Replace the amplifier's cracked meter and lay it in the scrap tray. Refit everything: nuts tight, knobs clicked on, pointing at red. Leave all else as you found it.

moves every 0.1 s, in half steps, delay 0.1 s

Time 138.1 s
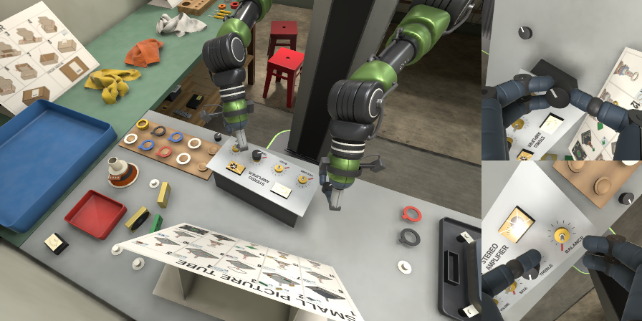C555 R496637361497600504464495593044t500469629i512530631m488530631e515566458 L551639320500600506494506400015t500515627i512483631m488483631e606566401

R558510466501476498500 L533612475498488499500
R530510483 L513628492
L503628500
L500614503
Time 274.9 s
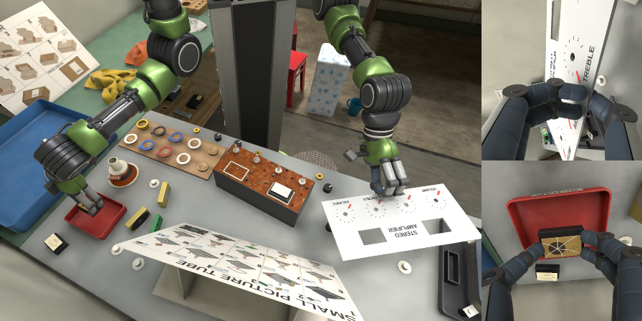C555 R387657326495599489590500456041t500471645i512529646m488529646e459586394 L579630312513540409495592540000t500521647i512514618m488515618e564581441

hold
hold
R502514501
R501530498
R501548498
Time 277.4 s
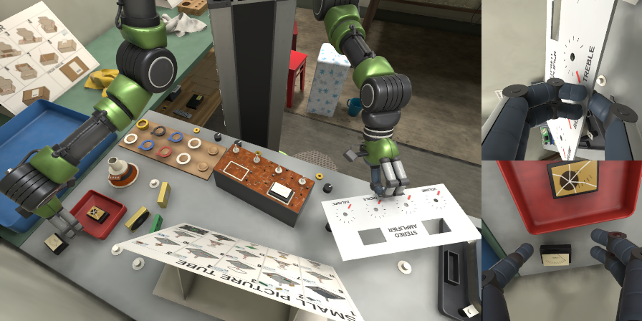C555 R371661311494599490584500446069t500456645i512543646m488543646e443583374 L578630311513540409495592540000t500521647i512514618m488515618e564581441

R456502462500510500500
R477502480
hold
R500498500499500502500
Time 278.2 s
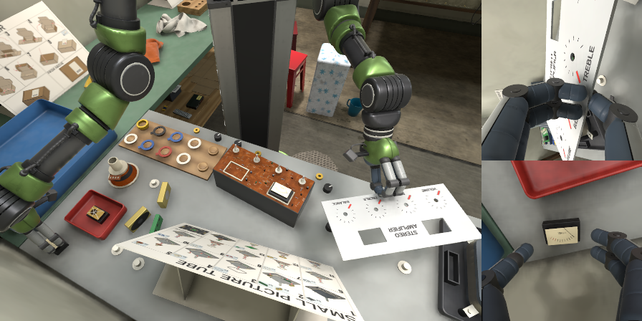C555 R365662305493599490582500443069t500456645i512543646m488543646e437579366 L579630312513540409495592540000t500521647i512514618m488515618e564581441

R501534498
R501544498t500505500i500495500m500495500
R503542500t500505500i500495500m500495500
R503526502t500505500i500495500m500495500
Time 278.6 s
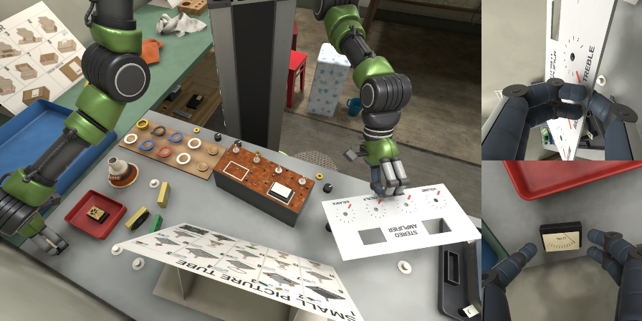C555 R364668304493599490582500443058t500462645i512537647m488537646e435578363 L578630312513540409495592540000t500521647i512514618m488515618e564581441

Rt500505500i500495500m500495500
Rt500505500i500495500m500495500
Rt500505500i500495500m500495500
Rt500505500i500495500m500495500
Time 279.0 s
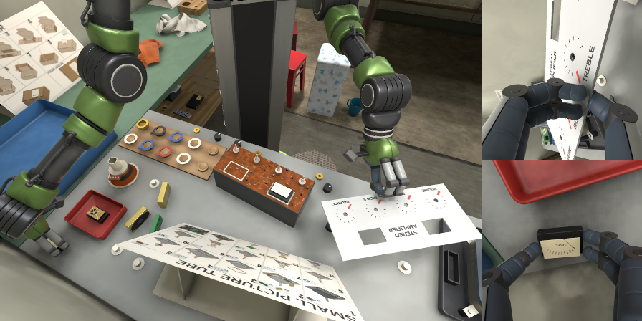C555 R365670305493599490582500443047t500468646i512532647m488531647e435578363 L579630312513540409495592540000t500521647i512514618m488515618e564581441

Rt500501500i500501500m500495500
R503500502i500501500m500495500
R503498502t500504499i500496499m500498499
R503492502t500510498i500492499m500495499
R502480504t500515496i500489498m500492498
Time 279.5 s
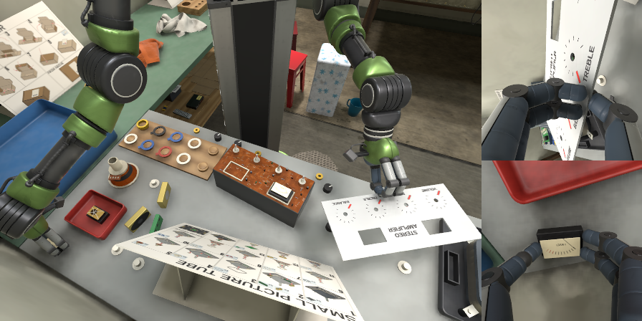C555 R365670304493599490582500443044t500469645i512531646m488529647e435578363 L579630312513540409495592540000t500521647i512514618m488515618e564581441

R505462504i500490498m500490497
R513444502500496500500t500513497i500490498m500488497
R541428498500490500500
R571416495501480498500
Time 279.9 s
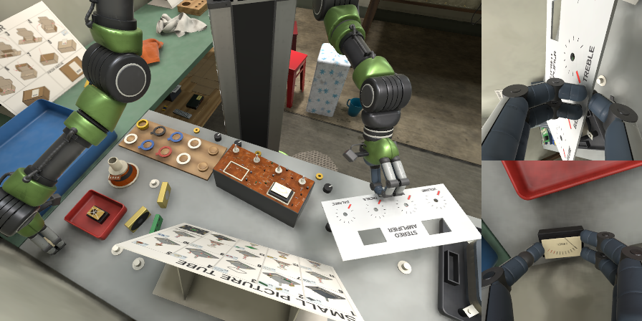C555 R366663304493599490583500444041t500471645i512529646m488529646e438580367 L578630312513540409495592540000t500521647i512514618m488515618e564581441

R596412492503474500500
R609410491503470500500
R613412489503470500500
R616414489501470498500
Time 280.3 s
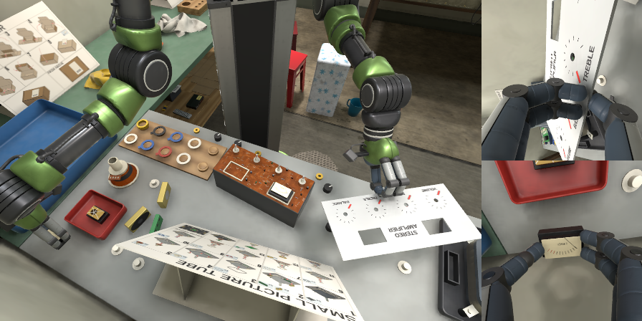C555 R381648303494599490590501456041t500471645i512529646m488529646e449584376 L579630312513540409494592540000t500521647i512514618m488515618e564581441

R616414489502468497500
R616414489504468498500
R616412489504468498500
R616414489503468500500
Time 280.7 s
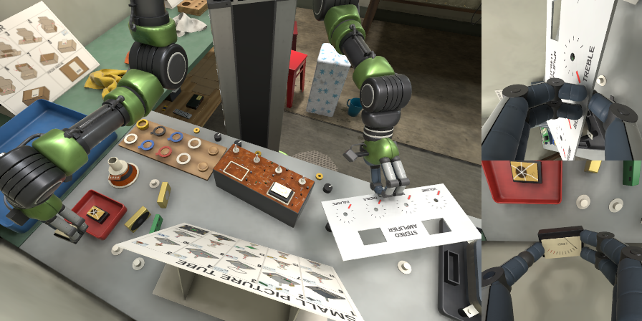C555 R400634301496600491596501473041t500471645i512529646m488529646e455585382 L579630312513540409495592540000t500521647i512514618m488515618e564581441

R616414489501468498500
R616414489502468497500
R616412489504470498500
R616414489504470498500
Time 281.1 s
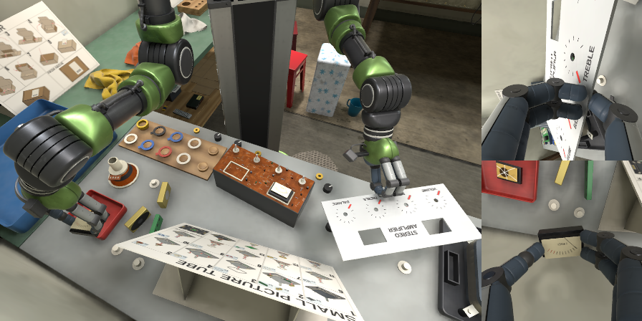C555 R419619298498600492600501491041t500471645i512529646m488529646e457586384 L579630312513540409495592540000t500521647i512514618m488515618e564581441

R617414487504468498500
R620418487504468498500
R625436486504466498500
R632458486503464500500
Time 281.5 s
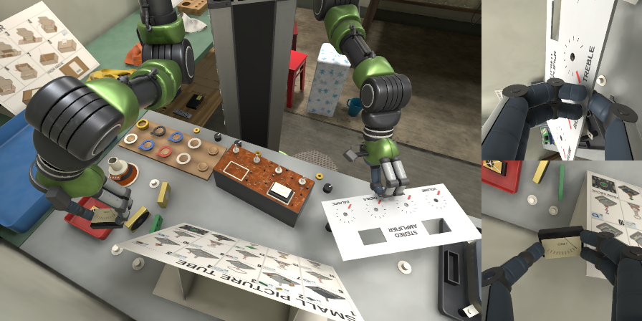C555 R438604296500600494600501509041t500471645i512529646m488529646e459585380 L579630312513540409495592540000t500521647i512514618m488515618e564581441

R641484485503462500500
R644504485503460500500
R645516486503460500500
R644520485503460500500
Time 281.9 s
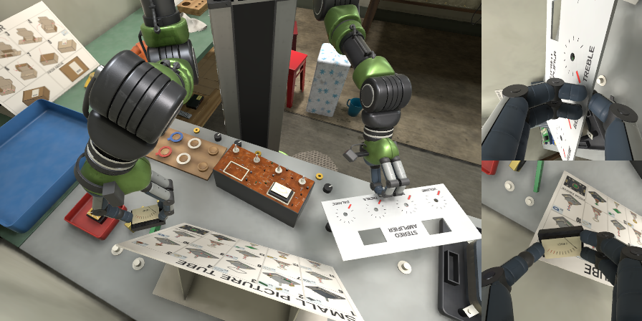C555 R461602293500600495595501531041t500471645i512529646m488529646e464585377 L579630312513540409495592540000t500521647i512514618m488515618e564581441

R644520485503462500500
R644522485503462500500
R645520483503462500500
R644520485502460501500
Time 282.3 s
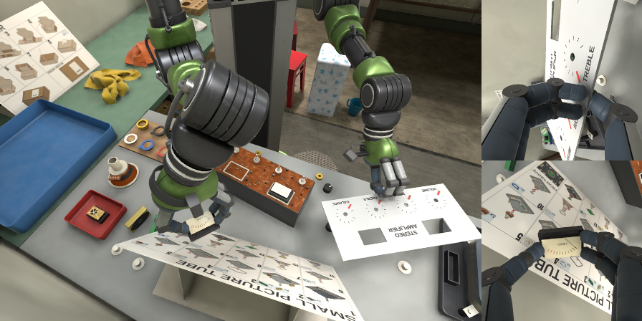C555 R484605290501600497586501551041t500471645i512529646m488529646e470583373 L579630312513540409495592540000t500521647i512514618m488515618e564581441

R641520485502462501500
R632520486502464501500
R610516490503470500500
R582512494503478500500
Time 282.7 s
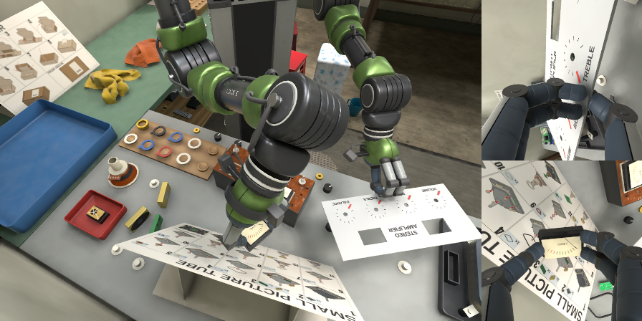C555 R507608288499600499573501569041t500471645i512529646m488529646e478581368 L579630312513540409494592540000t500521647i512514618m488515618e564581441

R547506497501488498500
R523504500
hold
hold
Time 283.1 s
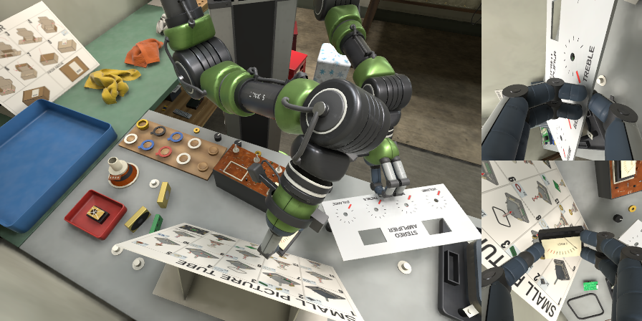C555 R515609287500600500567500574041t500471645i512529646m488529646e480580366 L579630312513540409495592540000t500521647i512514618m488515618e564581441

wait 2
R502502504 L503502502
Re488490503 Le512488494
Re486478505 L503502502e512476491
R502502501e485466506 Le513466490
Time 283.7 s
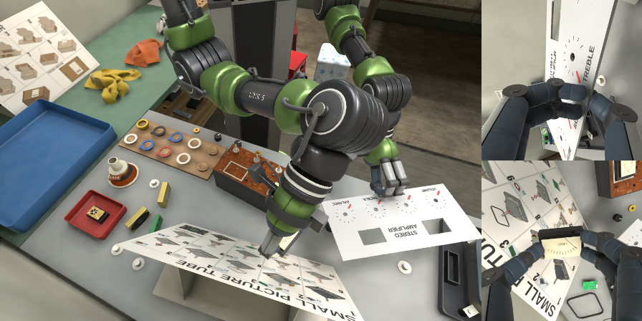C555 R515609287500600500567500574041t500471645i512529646m488529646e480578367 L578630312513540409494592540000t500521647i512514618m488515618e565579441

Re484462508 Le511462488
Re484458508 Le512458487
Re486456509 Le511456486
Re486454509 Le512454484
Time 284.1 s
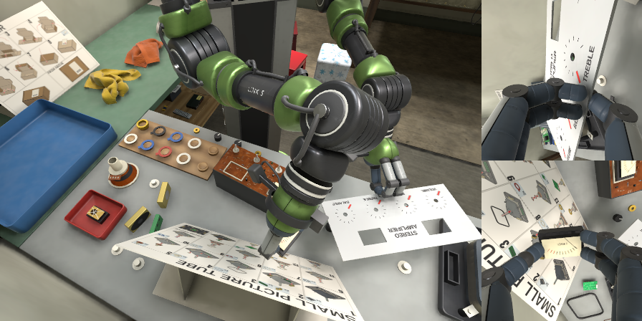C555 R515609287500600500567500574041t500471645i512529646m488529646e479571368 L578630311513540409495592540000t500521647i512514618m488515618e565572440

Re487456508 Le512458484
R502500504e488460506 Le512460484
Re488466506 Le511468486
Re489474504 L505500504e511474488
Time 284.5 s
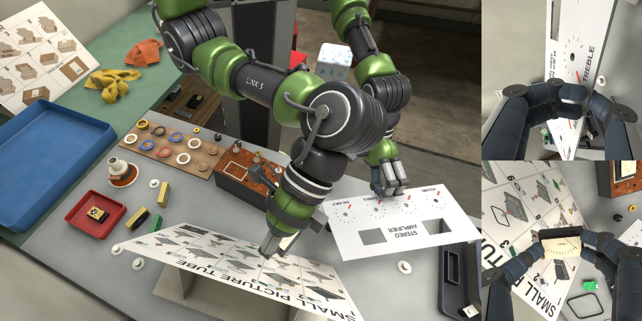C555 R515609287500600500567500574041t500471645i512529646m488529646e478564369 L578630311513540409495592540000t500521647i512514618m488515618e565565437

R503500502 Le510484490
hold
hold
hold
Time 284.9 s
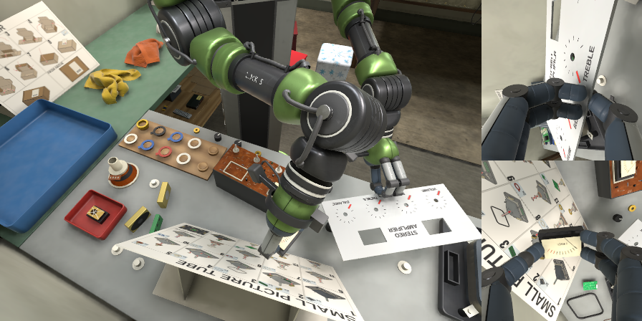C555 R515609287500600500567500574041t500471645i512529646m488529646e478561369 L579630312513540409495592540000t500521647i512514618m488515618e565563437

B500500499
B497504493
L503500502 B492511482
B486519468
B480526455
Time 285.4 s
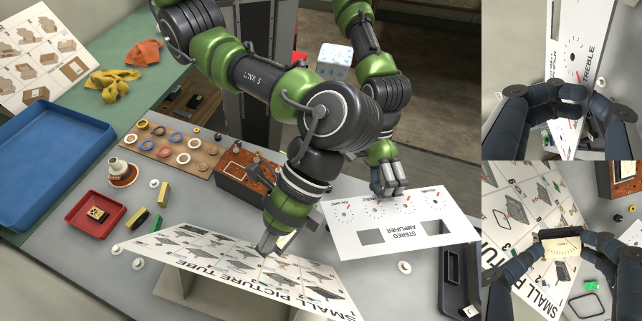C555 R513609288500600500570500572041t500471645i512529646m488529646e479562374 L577630311510540409496591540000t500521647i512514618m488515618e569563437

B475533444
B472538437
B471542430
B470544424
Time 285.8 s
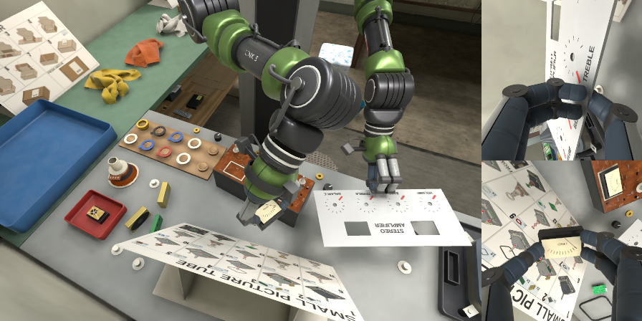C555 R505608303500600499580500559041t500471645i512529646m488529646e484562394 L572630315495540408502592540000t500521647i512514618m488515618e586563439

B469546420
B469548420
B470548421
B471547423
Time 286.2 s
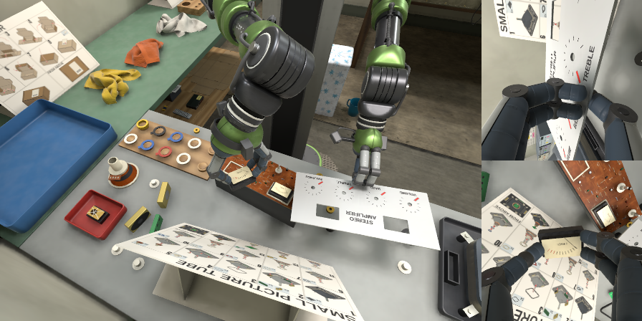C555 R494609323501600499592500540041t500471645i512529646m488529646e496561415 L562629320475540412512592538000t500521647i512514618m488515618e605563436

B473544428
B474539435
B477532444
Rt500512497m500487496 B480524455
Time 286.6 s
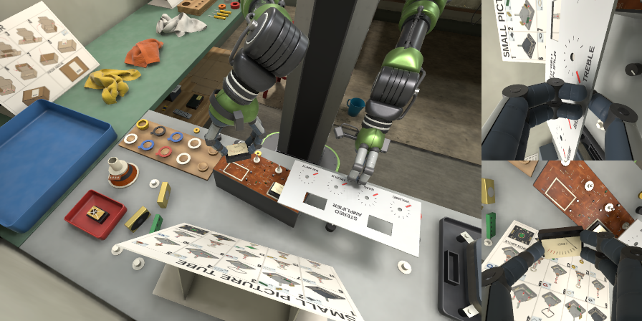C555 R493609338500600500598500521041t500471645i512529646m488529646e510562430 L559631321458540419518591536000t500521647i512514618m488515618e622563430

B484516467
B489508480
hold
hold
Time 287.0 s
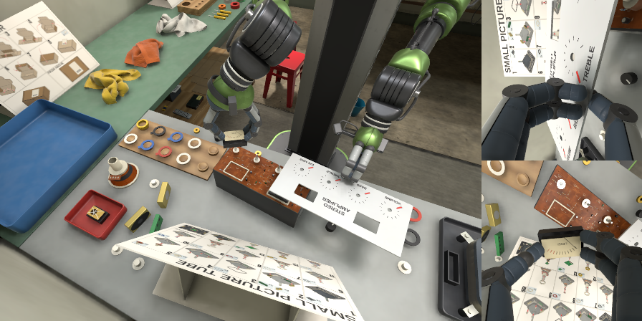C555 R492609347500600500599500513041t500471645i512529646m488529646e515562438 L556630325451540423522592534000t500521647i512514618m488515618e628562429

hold
hold
hold
hold
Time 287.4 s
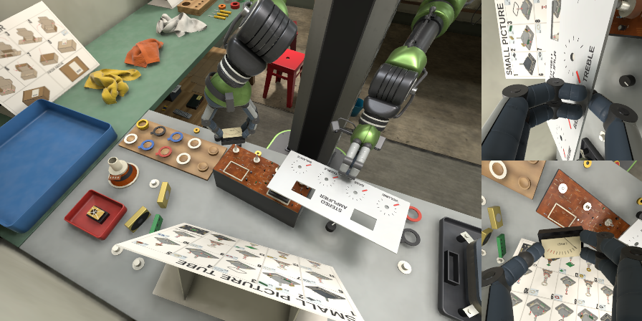C555 R491609347500600500599500513041t500471645i512529646m488529646e515562438 L555630325451540423522592534000t500521647i512514618m488515618e628562429

hold
hold
hold
hold
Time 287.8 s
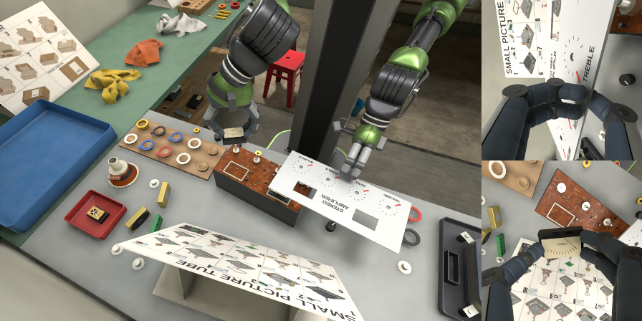C555 R492609348500600500599500513041t500471645i512529646m488529646e515562438 L556630325451540423521592534000t500521647i512514618m488515618e628562429

hold
hold
R499506504497506500500
R499516504497514500500
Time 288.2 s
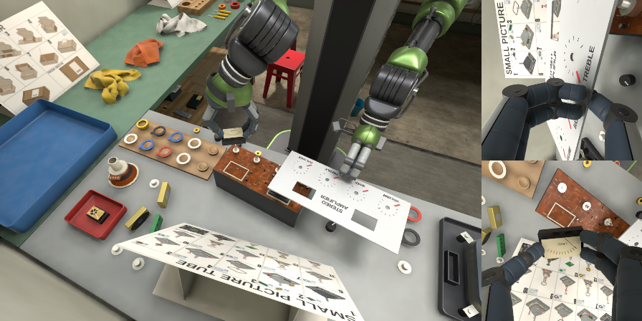C555 R491609347500600500599500513041t500471645i512529646m488529646e515562438 L556630325451540423522592534000t500521647i512514618m488515618e628562429

R499528504496526502500
R500536503494534501500
R500542503492540501500
R499544504492542501500
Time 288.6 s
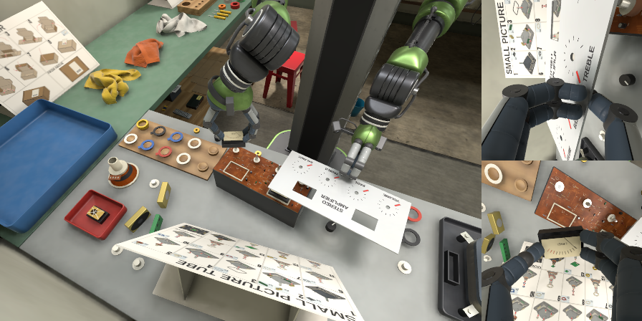C555 R491614347499600497600501498041t500471645i512529646m488529646e515562437 L556630325451540423522592534000t500521647i512514618m488515618e628562429

R499546504492544501500
R499546504493544502500
R499546504492544501500
R499546504492544501500
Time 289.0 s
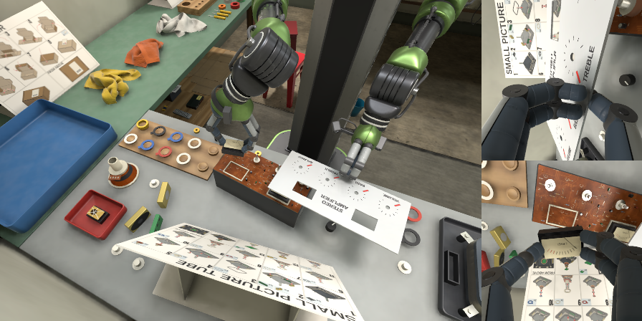C555 R491621347497600493596501472041t500471645i512529646m488529646e515561434 L556630325451540423522592534000t500521647i512514618m488515618e628562429

R499552504492542501500
R499558504494536501500
R501558506496524502500
R500552503497514500500
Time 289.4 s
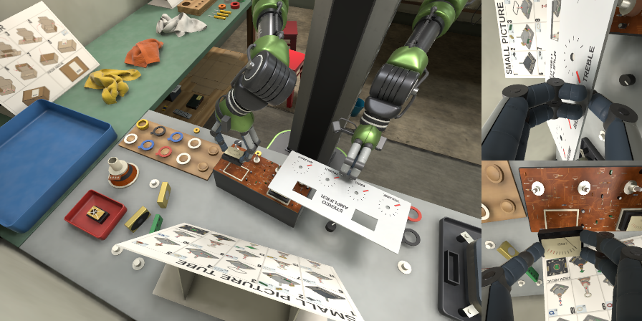C555 R491630347494599490587500450041t500471645i512529646m488529646e515560431 L556630325451540423522592534000t500521647i512514618m488515618e628562429

R502536504
R500518503
hold
hold
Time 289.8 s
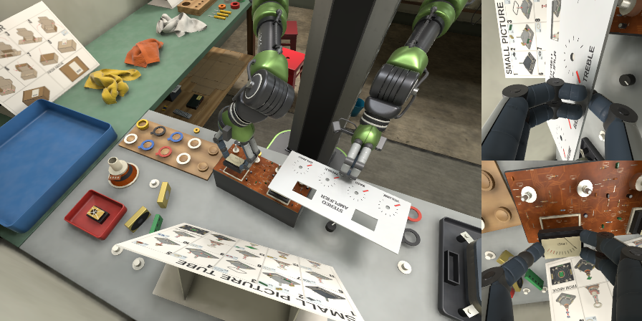C555 R491636347493599490585500447041t500471645i512529646m488529646e515559429 L556630325451540423522592534000t500521647i512514618m488515618e628562429

hold
hold
R498500506
R497500508
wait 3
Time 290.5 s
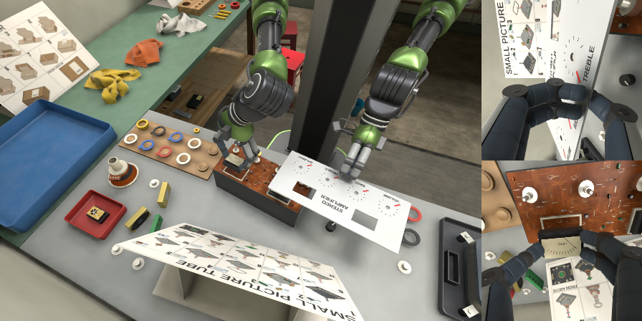C555 R491636348493599490585500447041t500471645i512529646m488529646e515559430 L556630325451540423522592534000t500521647i512514618m488515618e628562429

R499506502505500496500
R497510500510500493500
R498514499513500490500
R497512500512500491500
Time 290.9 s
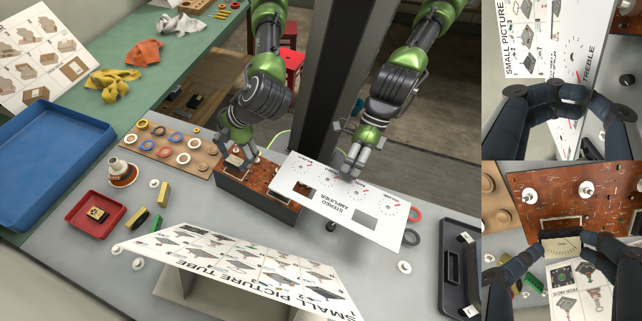C555 R491637347497600494585500447041t500471645i512529646m488529646e514558426 L556630325451540423522592534000t500521647i512514618m488515618e628562429

R499508502508500493500
hold
hold
hold
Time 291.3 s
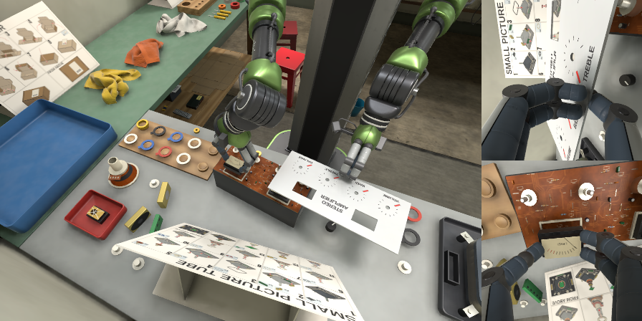C555 R491638347500600498585499447041t500471645i512529646m488529646e514556423 L556630325451540423522592534000t500521647i512514618m488515618e628562429

R499512504
R499524504498498499500
R499530504
R501526506
R501520506
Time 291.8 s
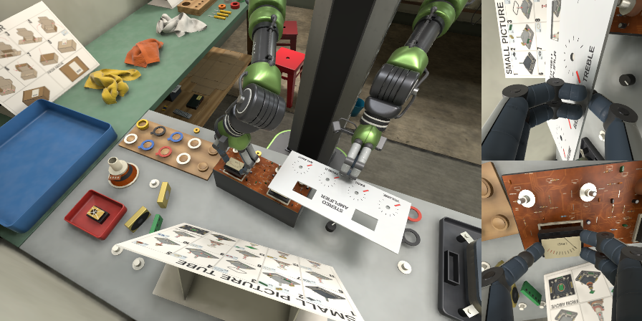C555 R491642347500600497585498448041t500471645i512529646m488529646e513556422 L556630325451540423522592534000t500521647i512514618m488515618e628562429

R501516506
R500510503
R500506503
hold
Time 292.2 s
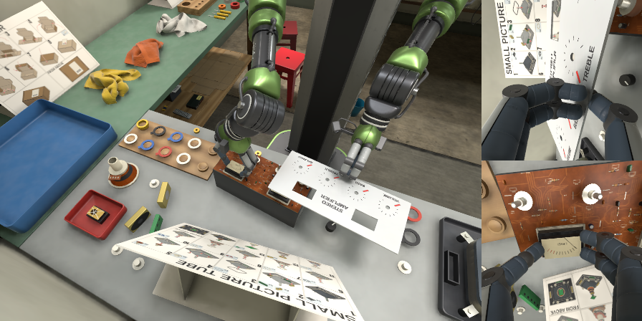C555 R491645347500600497585498448041t500471645i512529646m488529646e513555421 L556630325451540423521592534000t500521647i512514618m488515618e628562429

R499502504
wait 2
R499484504
R499466504
R499454504
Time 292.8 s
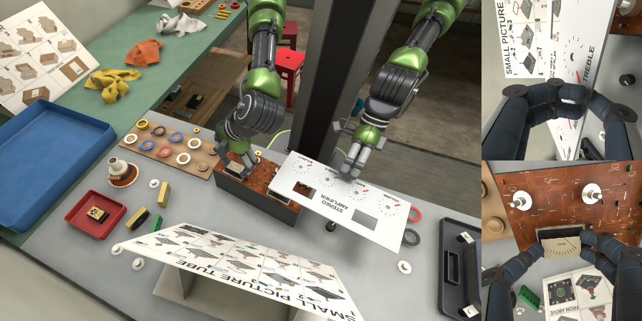C555 R491644347500600497585498448041t500471645i512529646m488529646e513556422 L556630325451540423522592534000t500521647i512514618m488515618e628562429

R499456504
R501470506
hold
hold
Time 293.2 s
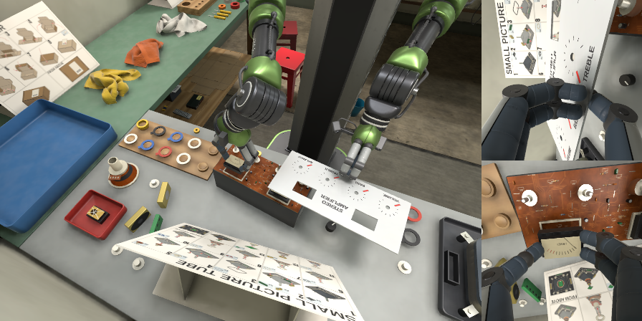C555 R491637347500600497585498448041t500471645i512529646m488529646e514557425 L556630325451540423521592534000t500521647i512514618m488515618e628562429

hold
R498516503
R498532503
R498540503
